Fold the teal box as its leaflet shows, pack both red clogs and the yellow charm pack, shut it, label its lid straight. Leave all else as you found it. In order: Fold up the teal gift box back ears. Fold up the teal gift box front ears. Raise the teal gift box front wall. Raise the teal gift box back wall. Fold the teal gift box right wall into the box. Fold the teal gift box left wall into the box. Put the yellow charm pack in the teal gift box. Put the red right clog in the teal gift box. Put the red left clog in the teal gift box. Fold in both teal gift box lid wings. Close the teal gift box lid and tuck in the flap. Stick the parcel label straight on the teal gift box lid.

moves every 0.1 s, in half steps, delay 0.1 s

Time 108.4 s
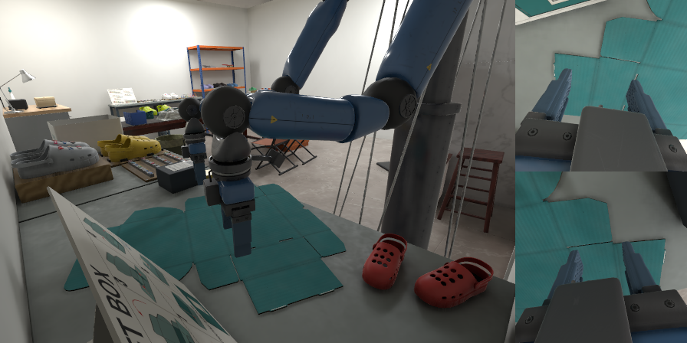C520 R448588454504600492466509594054e519512484 L486577357498600507466493594060e560516382

L480592495
R500500500499500502500 L489556496
hold
hold
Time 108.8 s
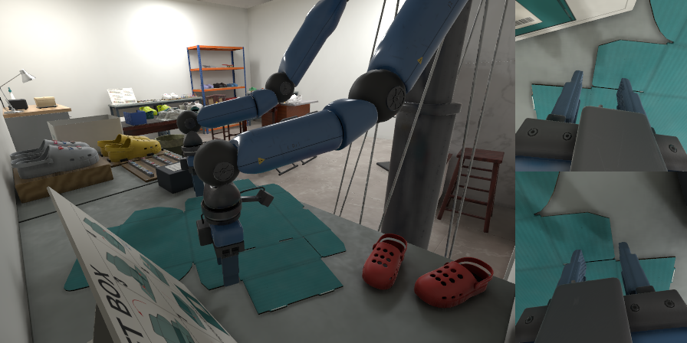C520 R447592453503600492466509594038e518512484 L482592356497600508466491594038e556513380

L503500499500500500500
R501498498
hold
hold
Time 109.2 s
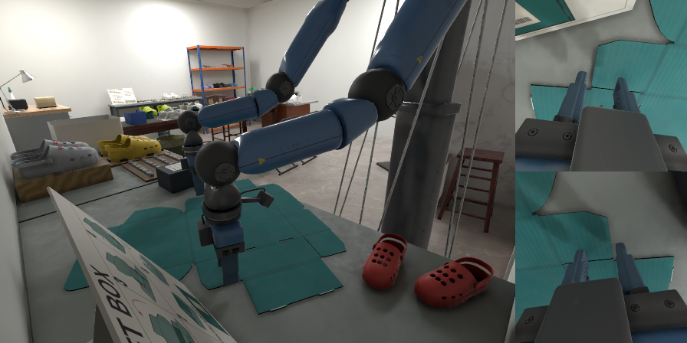C520 R447592453503600492466509594038e518512484 L482592357497600508466491594038e556513380

hold
hold
hold
hold
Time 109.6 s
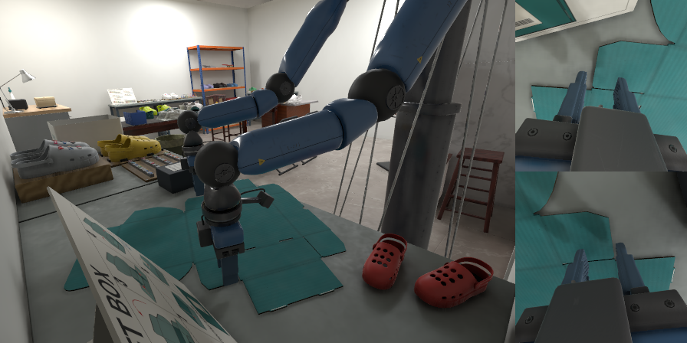C520 R447592453503600492466509594038e518512484 L482592356497600508466491594038e556513380

hold
L500498500
R499500502
hold
hold
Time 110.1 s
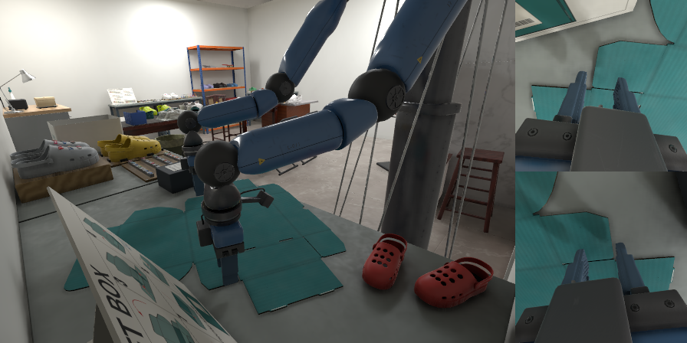C520 R447592453503600492466509594038e518512484 L482592356497600508466491594038e556513380

hold
R502520501 L500520504
R503538499 L500538509
R505528491 L494528515
R506504481 L491506520
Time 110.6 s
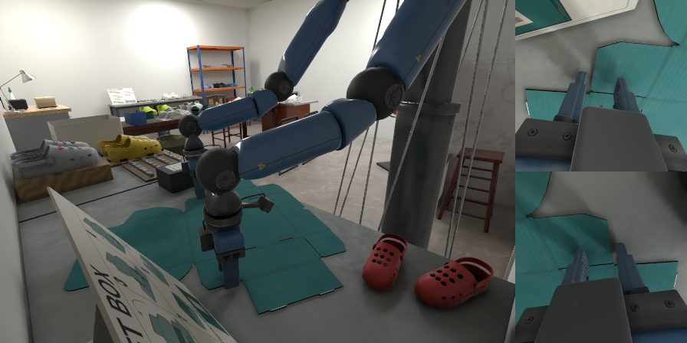C520 R448597453503600492466509594039e516510483 L482597358497600508466491594039e554511380

R507488483 L494490519
R504474484 L496474516
R507460479 L493460521
R511452472 L490452529
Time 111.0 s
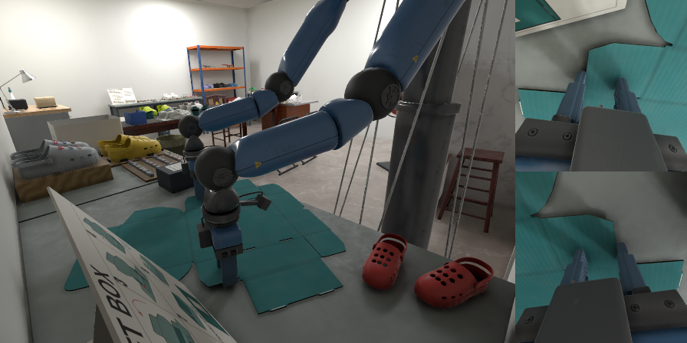C520 R448593451502600494466507594041e519512482 L481593360498600506466493594041e555513382

R517452461 L487450539
R520456452 L484456548
R525464440491500495500 L480464560510500503500
R528474431487500495500 L477474570514500503500
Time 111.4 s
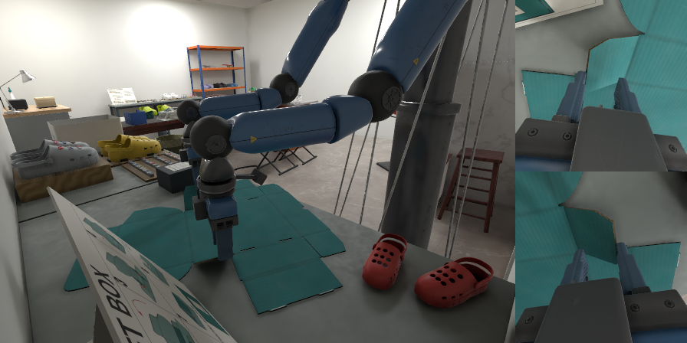C520 R450581445502600494466506594040e521513480 L479581366497600506466494594040e556514386

R531488421482500492500 L473488581520502505500
R531506416476500489500 L471504584526502508500
R530528418473500487500 L472528583529500510500
R529550424473500487500 L473550577530500508500
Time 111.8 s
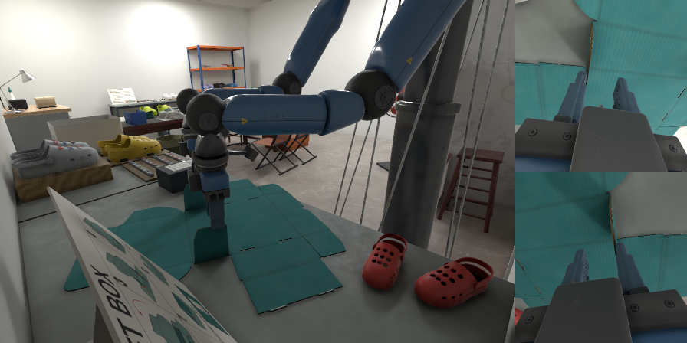C520 R457575426507597479467522592037e522512476 L472575385491597521467477592037e554513389

R523566444475500488500 L481568558527500506500
R511558456476500493500 L479558541523500508500
R511550469481500496500 L488550530518500508500
R511544481486500497500 L497544521512500507500
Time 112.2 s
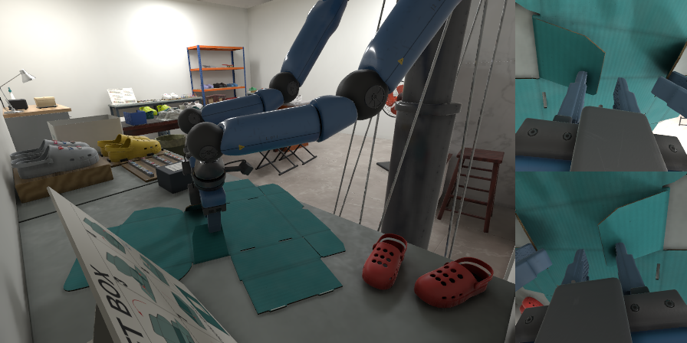C520 R460588416513593465469537587038e520510475 L468588394488593536468462587038e550511389

R507526492492500498500 L500526512
R502504501 L503502499
R495472520508500502500 L508472482495500497500
R484438541518500505500 L514438459485500494500
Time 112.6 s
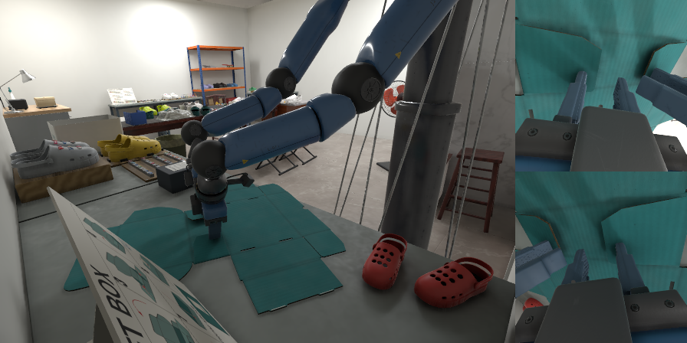C520 R461591415514591461469541586038e520510475 L469591396486591539469459586038e551511388

R482418552519500506500 L518418448479500493500
R488418558519500506500 L528418447479500493500
R495438573521500507500 L545438440479500493500
R503464592521500507500 L561462433480500491500
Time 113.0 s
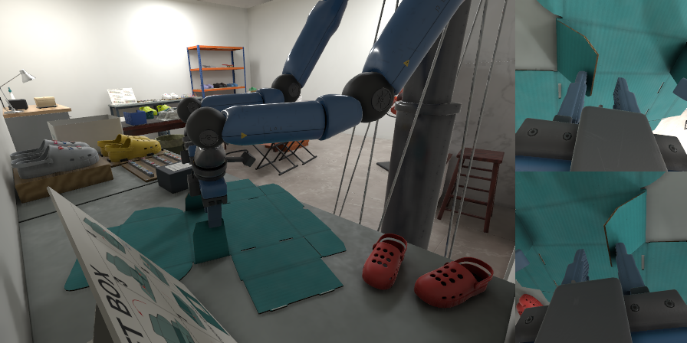C520 R457574427508596475467527591038e524515479 L473575384490596525468474591038e558515388

R508486599518500505500 L570486429483500493500
R513502599516500504500 L573502431487500495500
R514518597 L574518434490500494500
R516530594506500501500 L572530437493500496500
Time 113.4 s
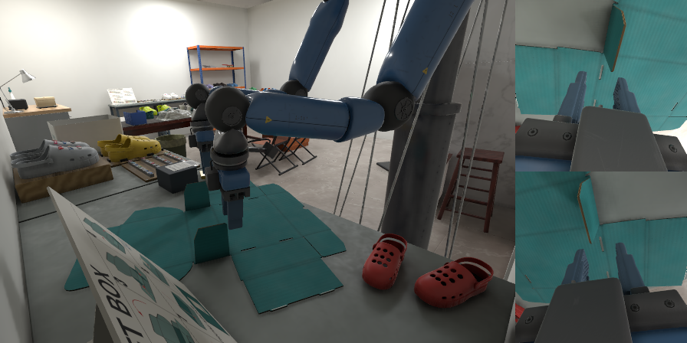C520 R460573448504599487466514593038e532520488 L488573369495599513467486593038e568520387

R515536591506500501500 L571536439
R515536591 L570538441497500498500
R515536591503500502500 L570538441
R515540587 L566538443497500498500
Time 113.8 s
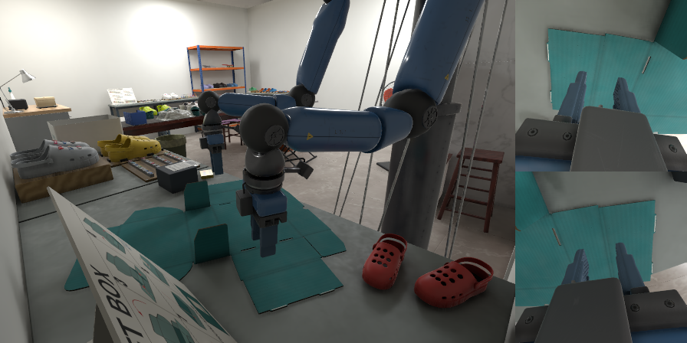C520 R463581469504599489466511593038e540524495 L504581356496599511467489594038e578524386

R516552573504500500500 L560550456496500500500
R519558556504500500500 L549558470496500500500
R513538530 L529540484
hold
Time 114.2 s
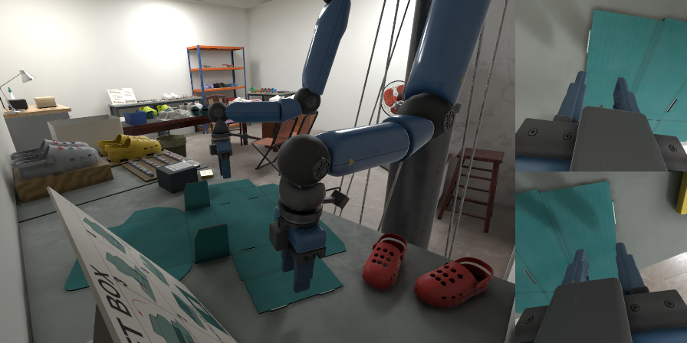C520 R467592484503600491466509594038e544525498 L516592347497600509466491594038e584525387

hold
hold
R500500500
R500504500 L500502500
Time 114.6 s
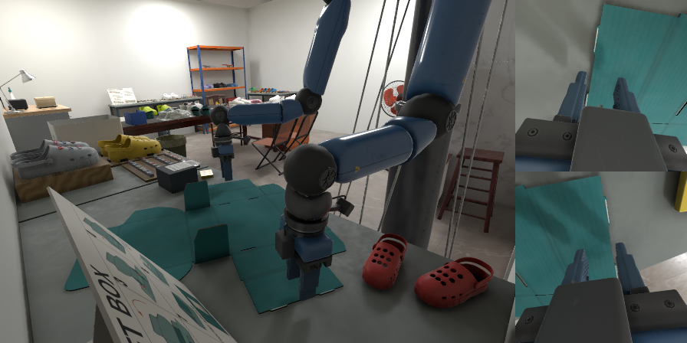C520 R467592484503600492466509594038e544525498 L517592347497600508466491594038e584525387

R500520500 L500518500
R500534500 L498534503501498498500
R503526490 L496526511
R506506481 L494506519
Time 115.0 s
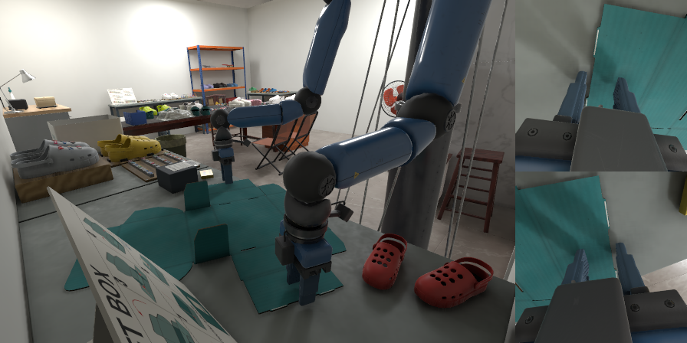C520 R467597484503600492466509594039e544525498 L516597347498600509465491593039e583525386

R506488481 L494488519
R506470485 L494470515
R508458477 L492456523
R513452468497500498500 L490450534
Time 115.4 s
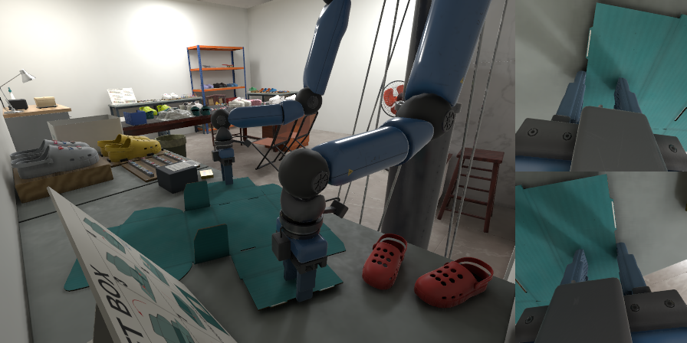C520 R468593481502600494466507594041e545525497 L515592349498600507465493594041e584525388

R518450455 L486450545
R522454446 L483456555
R526466434 L479466566
R530474434 L482474568
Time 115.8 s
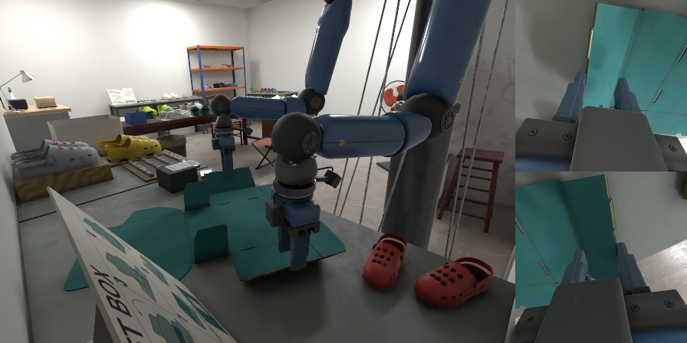C520 R470580474501600495467505594040e547525496 L512580357498600506465494594040e584525390

R545472470 L517472551
R565468511 L556468531
R585480525 L580480534
R600506522 L590506548
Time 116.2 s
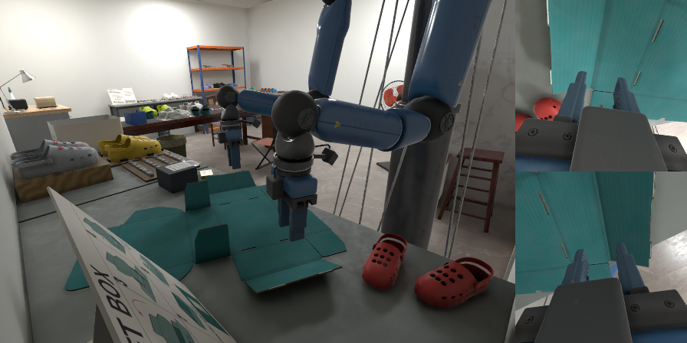C520 R481574470503600493466508594038e558528498 L518573366498600508465492593038e595528396

R599530517 L586530551
R580550513 L570548542
R544576507 L539576524
R513590501 L511590509
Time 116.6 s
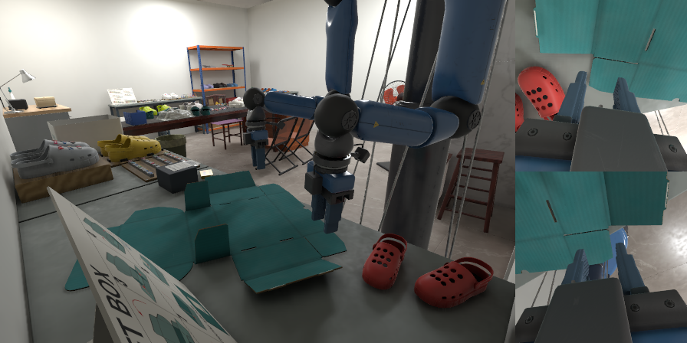C520 R501582474503600492466508594038e575527504 L536582376497600508465491593038e611527403

R500558500 L499560502
R498518499
hold
hold
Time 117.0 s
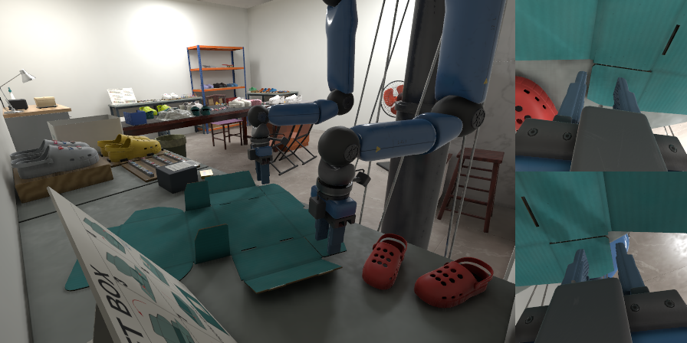C520 R501593473503600492466509594038e575527504 L536592377498600509466491593038e611527403

hold
hold
R500520500 L499522497500502500500
R501536498 L500540500497502501500
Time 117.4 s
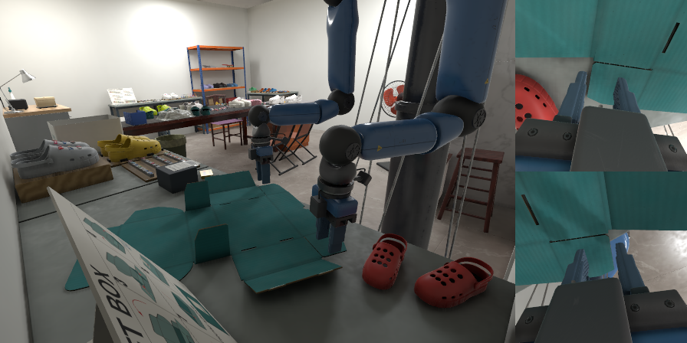C520 R501593473503600492466509594038e575527504 L536592377497600509466491594038e611527403

R504526489 L497528510
R508506482 L494506519
R508488482 L494490519
R506474485 L494474515
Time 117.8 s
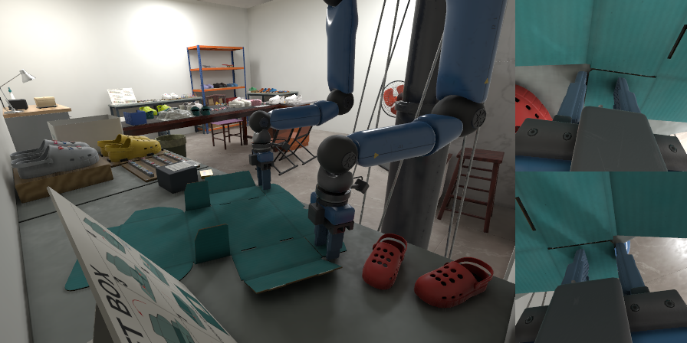C520 R502597471502600493467507594040e575527504 L536597379498600506466493594040e611527402

R506460481 L492460518
R510454474 L491454527
R513452464 L488452537
R517454454 L485454547
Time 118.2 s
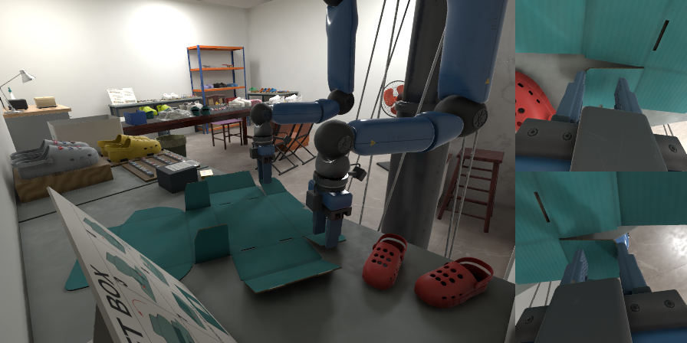C520 R503587469502600495467505594041e575527505 L535587381498600504466495594041e612527402

R522462441490498497500 L480462560511500504500
R526472430485498494500 L476472571516500504500
R529486420478498490500 L473488581522502506500
R530504414474500490500 L470506586527502509500
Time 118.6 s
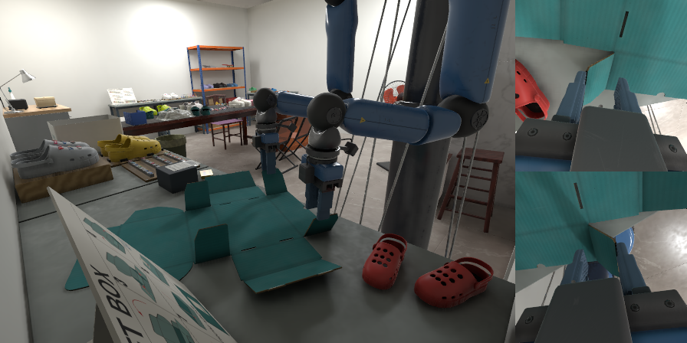C520 R508575455503599489466512593039e572527504 L530575395495599510466489594039e610527400

R531528416470500488500 L471530584532500509500
R527550423470498488500 L473552577532500509500
R521566443475498488500 L479568557526500508500
R512556454477500492500 L480556544523500508500
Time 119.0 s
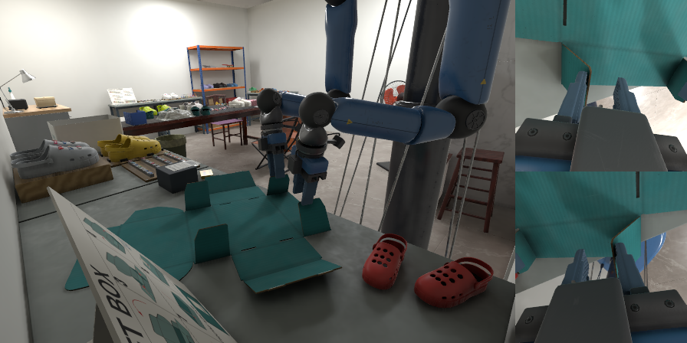C520 R514582441510596472467529590038e571528504 L525582410490596527468471590038e610528400

R511550469480500495500 L489552531518500508500
R511546481484500496500 L497548521514500508500
R508528491 L500528512509500505500
R502502501 L502504501502500501500
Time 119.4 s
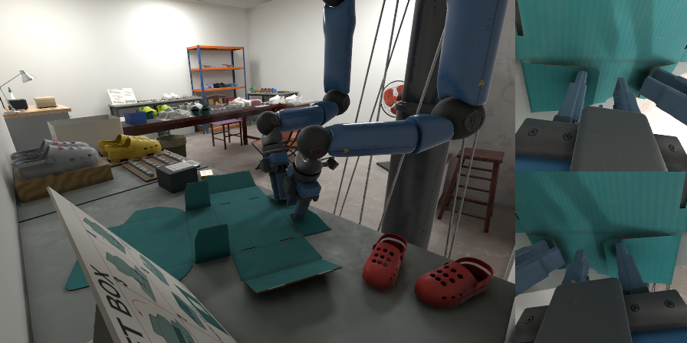C520 R515592435514591461469542586039e571528504 L522592415486591538469459586038e609528400

R493470521508500502500 L509470480493500496500
R483432543518500505500 L516434456483502493503
R477412549523494508500 L522414446477504492500
R474416545524486511506 L525416448474512492513
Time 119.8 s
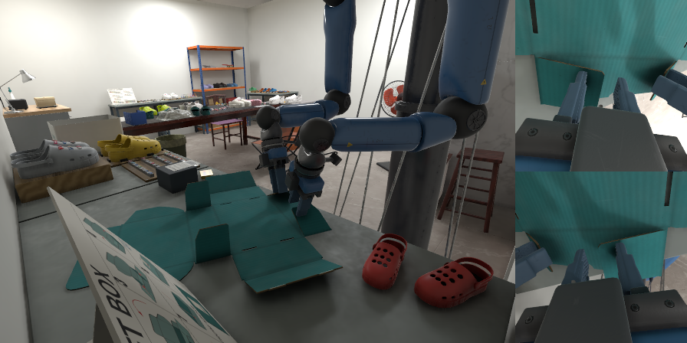C520 R513582441511594469467533588038e572528504 L524583409489594531469467589038e611527400

R467442518523468513500 L524440458473532494500
R460470489521450512515 L521466471475550495510
R459490463516440512500 L516484479480560498500
R463504447512436511525 L512494486486564501510
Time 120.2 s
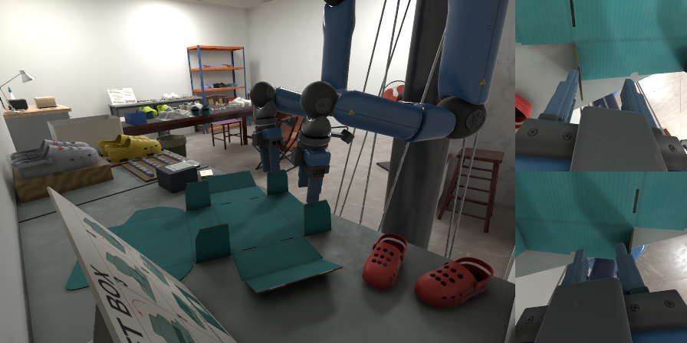C520 R505572442508599486440516579045e561528497 L530571401498599515495485599061e609528400

R471512438508436509500 L510498490490564501500
R476514433506438510510 L512498491492562502510
R476516433504436509500 L512500491491564504500
R474518432504436509510 L512500491491564504509
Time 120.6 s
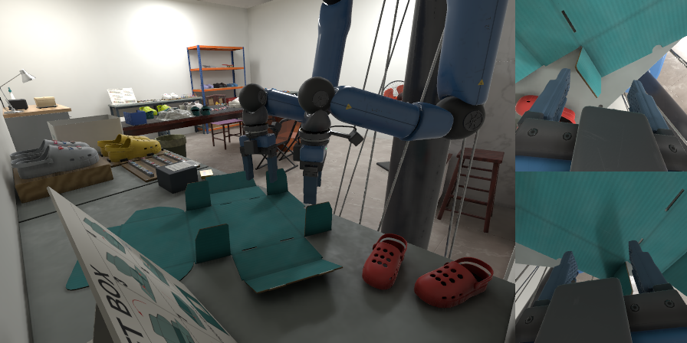C520 R499575428505600496409506541074e551525485 L532571399501600507543493590082e610528400

R476524433504438509500 L511502493492564502500
R478534437502436508509 L508506491494564503504
R483548445500436504500 L506516490496564502500
R486558451499440502500 L503532490497560501500
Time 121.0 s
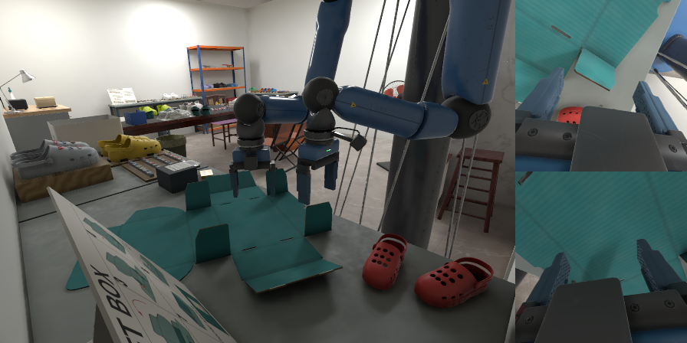C520 R494581414500600500400500493093e544521474 L534572397500600501581499559094e613527400

R494564467500458500500 L501564494497542501500
R495566484498478499500 L500582496499524502500
R498558495497492501500 L501556498
R500542500 L500518500500502500500
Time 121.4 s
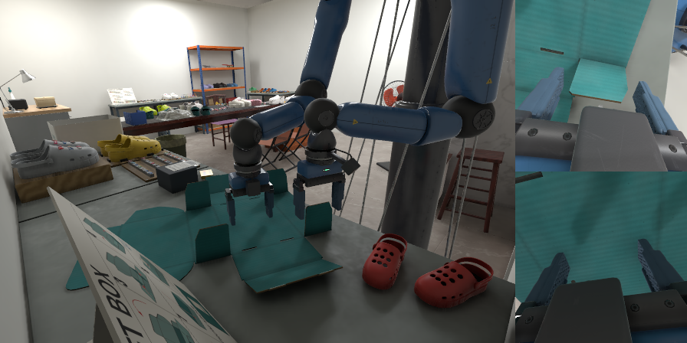C520 R492596407500600500406500466093e540517468 L534586395500600500594500534094e614527400

R502522501
R502524504500500500500
hold
hold
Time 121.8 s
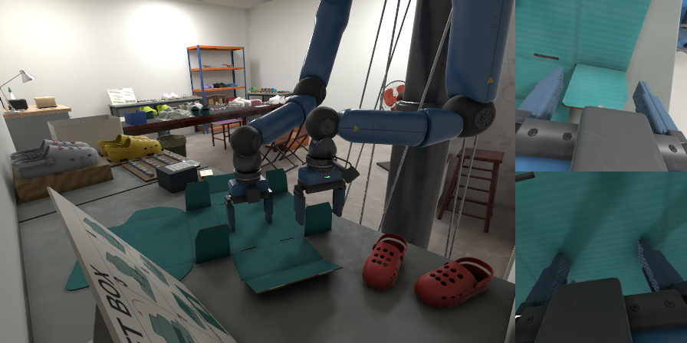C520 R492597407500600500406500466093e539516467 L535586396500600499594500534094e614527400

hold
hold
L495500497
L493502496
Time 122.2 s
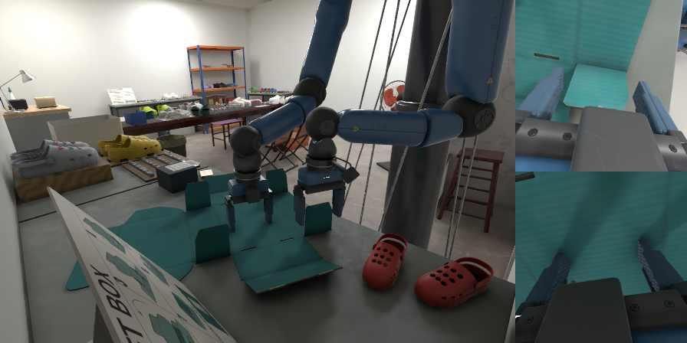C520 R492597407500600500406500466093e539517467 L535586396500600499594500534094e614527400

hold
hold
L498500496
hold
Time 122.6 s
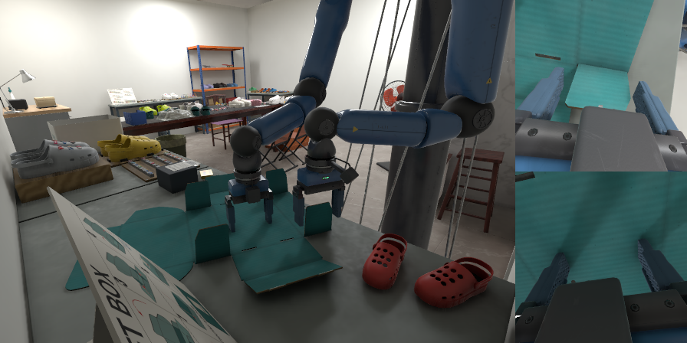C520 R492597407500600500406500466093e539517467 L534586395500600499594500534094e614527400

L487490490
L475478484501498498500
L464470482
L457464483
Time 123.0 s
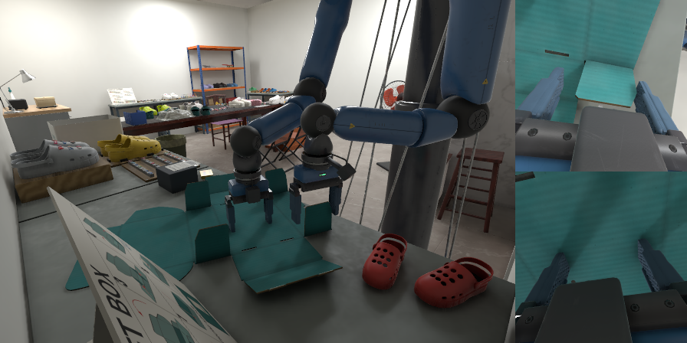C520 R492597407500600500406500466093e539517467 L530582393501600500594499534094e609528400

L448464482
L438470479
L431482475
L427494475
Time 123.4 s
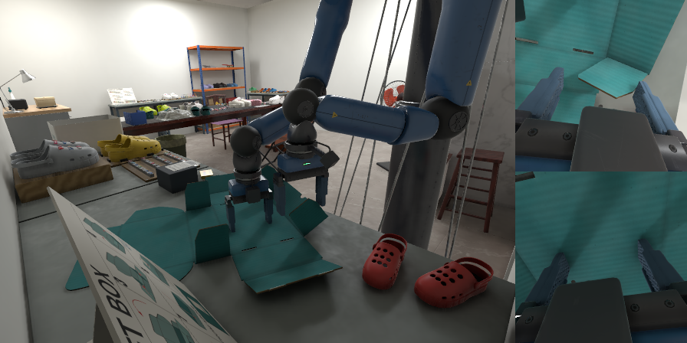C520 R492597407500600500406500466093e539517467 L520575389502600500594498534094e596528398

L431508475
L437520478
L448530482
L461536487
